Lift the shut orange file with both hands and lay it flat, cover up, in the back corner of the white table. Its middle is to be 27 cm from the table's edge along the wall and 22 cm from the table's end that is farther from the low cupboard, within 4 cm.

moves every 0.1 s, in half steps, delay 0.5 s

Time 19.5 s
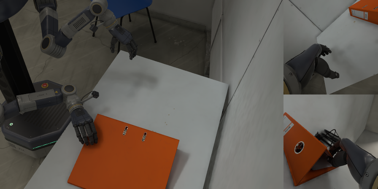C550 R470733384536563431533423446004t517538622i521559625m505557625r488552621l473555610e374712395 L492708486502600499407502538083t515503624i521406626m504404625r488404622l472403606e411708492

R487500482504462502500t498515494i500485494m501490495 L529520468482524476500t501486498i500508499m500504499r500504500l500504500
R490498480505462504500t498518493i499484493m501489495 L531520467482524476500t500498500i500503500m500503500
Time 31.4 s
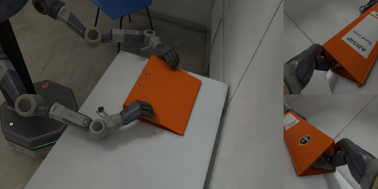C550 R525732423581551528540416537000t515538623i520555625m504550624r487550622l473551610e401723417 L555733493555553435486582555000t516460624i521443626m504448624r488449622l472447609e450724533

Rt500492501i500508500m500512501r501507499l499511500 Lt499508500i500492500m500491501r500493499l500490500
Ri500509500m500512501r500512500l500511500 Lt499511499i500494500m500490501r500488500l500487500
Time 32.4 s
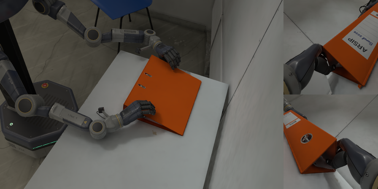C550 R525733423582550527539416538023t515528624i521568625m504565625r488564622l473565610e401724417 L555733493555553436486582555024t515473624i521434626m504435625r488435621l472432609e450724533

R454492460 L488490550
R456480466t500494500i500506500m500506500r500506500l500506500 L484484550t500506500i500494500m500494500r500494500l500494500
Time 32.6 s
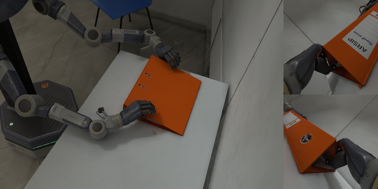C550 R525733423582550527539416538024t515528624i521567625m504566625r487566622l473569610e400724417 L555733493555553436486582555024t515473624i521434626m504434625r488433621l472431609e450724533

R457470473 L480472550
R457460480 L476460545r500495500
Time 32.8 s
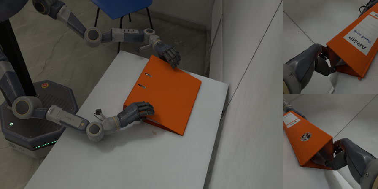C550 R522733419582550527539416538040t515520624i521574625m504575625r487575622l473577610e398725414 L554733497555553436486582555040t515481624i521426626m504426625r488425622l473423609e450725534

R458450486 L471450537
R464446494 L470446528
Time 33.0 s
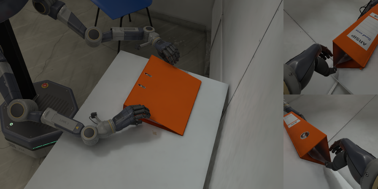C550 R517733414582550527539416538042t515519624i521575625m504576625r487576621l473578610e393726411 L554733502555553436486582555042t515482624i521425626m504425625r488425621l473422609e451725535

R467448500 L473448521
R475456501 L479456515
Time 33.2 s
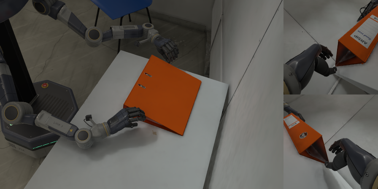C550 R512731410582550527539416538044t515517624i521576625m504577625r487577622l473579610e389727408 L552731508555553436486582555044t515483624i521424626m504424625r488423622l473421610e451726535

R483466503 L483466511
R490478504 L490480506
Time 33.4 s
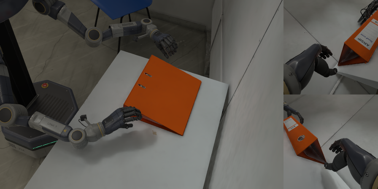C550 R507727408582550527539416538053t515513624i521581625m504581625r487581621l473583610e384727405 L550727513555553436486582555053t515487624i521419626m504419625r488419621l473417609e450726535

L495492503
hold
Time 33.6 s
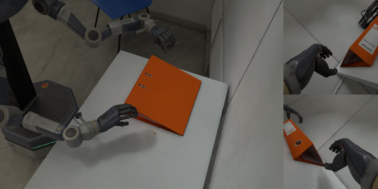C550 R503721407582550527539416538054t515513624i521581625m504582625r487582621l473584610e379725402 L547721516555553436486582556054t515487624i521419626m504419625r488419621l473417609e450726534

hold
hold
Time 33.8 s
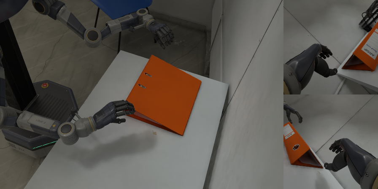C550 R501716407582551527539416538054t515513624i521581625m504582625r487582621l473584610e376724400 L544716518555553436486582555054t515487624i521419626m504419625r488418621l473417609e450725533

hold
L500498500
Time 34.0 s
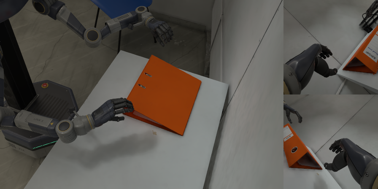C550 R500714407582551527539416538054t515513624i521581625m504582625r487582621l473584610e375723399 L543714519555553436486582555054t515487624i521419626m504419625r488418621l473417609e450725533

hold
hold
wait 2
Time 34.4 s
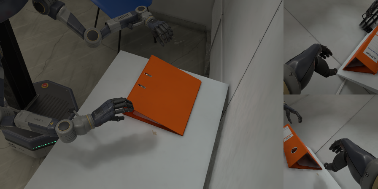C550 R500714407582550527539416538054t515513624i521581625m504582625r487582621l473584610e375723399 L543714519555553436486582555054t515487624i521419626m504419625r488418621l473417609e450725533

hold
hold
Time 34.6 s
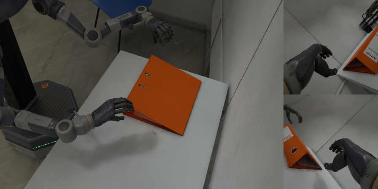C550 R500714407582550527539416538054t515513624i521581625m504582625r487582621l473584610e375723399 L543714518555553436486582555054t515487624i521419626m504419625r488418621l473417609e450725533

hold
hold
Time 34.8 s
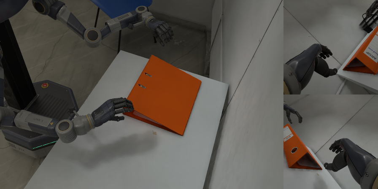C550 R500714407582550527539416538054t515513624i521581625m504582625r487582621l473584610e375723399 L544714518555553436486582555054t515487624i521419626m504419625r488418621l473417609e450725533

hold
hold
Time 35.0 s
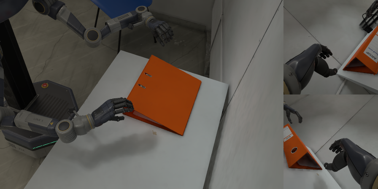C550 R500714407582550527539416538054t515513624i521581625m504582625r487582621l473584610e375723399 L544714518555553436486582555054t515487624i521419626m504419625r488418621l473417609e450725533

hold
hold
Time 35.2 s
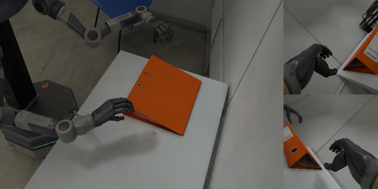C550 R500714407582550527539416538054t515513624i521581625m504582625r487582621l473584610e375723399 L544714518555553436486582555054t515487624i521419626m504419625r488418621l473417609e450725533

hold
hold
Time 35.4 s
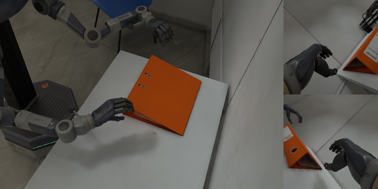C550 R500714407582550527539416538054t515513624i521581625m504582625r487582621l473584610e375723399 L544714518555553436486582555054t515487624i521419626m504419625r488418621l473417609e450725533

done
